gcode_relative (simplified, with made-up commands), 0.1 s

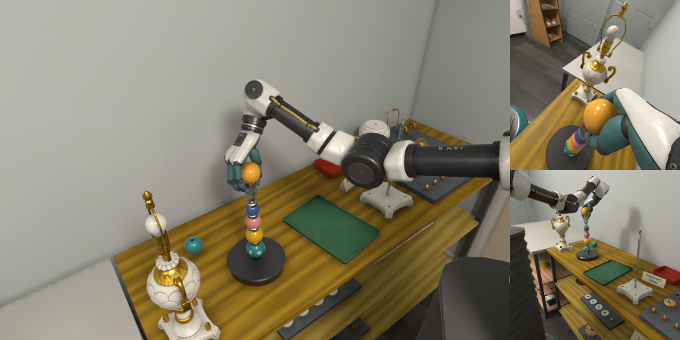R 584 -274 310, -23 13 -96, 50 87 0, 25, tips 15 26 124, 23 66 125, 6 67 124, -10 43 56, -22 42 51. Base. Camera 302 373 855, 31 -75 -58, -94 -34 -6

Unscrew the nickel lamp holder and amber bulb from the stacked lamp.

G91 G1 X0.0 Y0.7 Z-0.7 A0.0 B0.0 C0.0 S9.9
